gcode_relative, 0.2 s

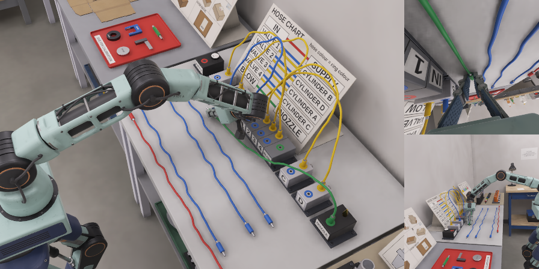R 646 156 23, -9 70 -70, -99 -12 0, 12. Base. Camera 149 -757 1121, 29 58 -76, 90 -44 0

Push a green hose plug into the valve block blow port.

G91 G1 X0.0 Y0.0 Z0.0 A0.0 B0.0 C0.0 S0.3
